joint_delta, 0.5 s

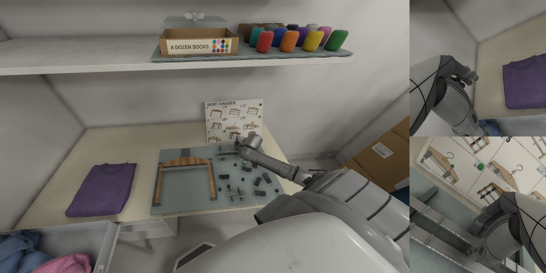R joints -2 49 -20 96 15 -52 55, 531 -522 796, 1 0 -100, 92 -39 1, 24, tips 15 31 134, 26 70 136, 6 71 136, -11 44 71. L joints 1 76 13 135 65 -82 42, 496 449 1172, 0 0 -100, -100 0 0, 104, tips 9 10 133, 25 -112 135, 6 -113 135, -11 -113 131. Torso joints 836. Base. Head -29 46. Camera 124 -38 1536, 61 -33 -72, -48 -88 0

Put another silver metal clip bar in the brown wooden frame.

R497499501502498500501476t501504500i500490500m500490500r500500500 B500500500
